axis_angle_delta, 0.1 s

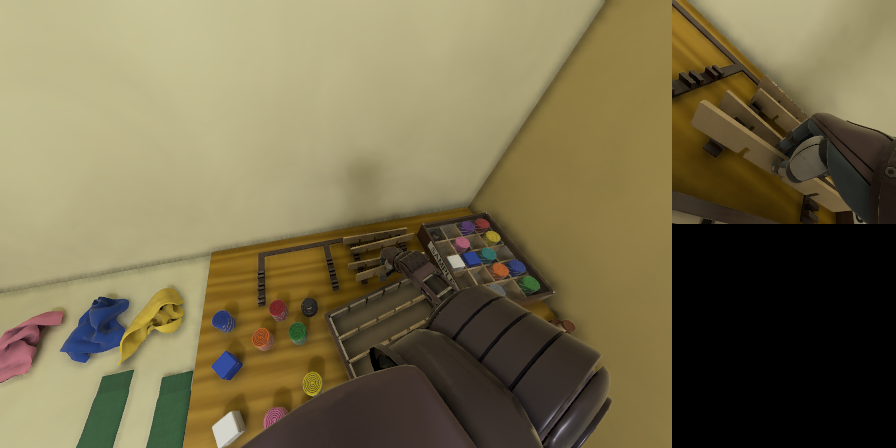R 344 -380 890, 0 -1 -100, 95 -32 0, 1, tips 12 32 104, 21 44 106, 5 46 105, -8 33 52, -17 33 47. Base. Camera 115 -43 1587, 54 -32 -78, -52 -85 0

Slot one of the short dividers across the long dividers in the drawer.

position: -1.0 0.1 3.5; rotation: 0.02 -0.01 1.00 2.5; gripper: 0.0; thumb: 0.3 1.6 -0.6; index: -0.3 -0.9 -0.3; middle: 0.0 -0.7 -0.3; ring: 0.0 0.0 -0.2; little: 0.0 0.0 -0.2
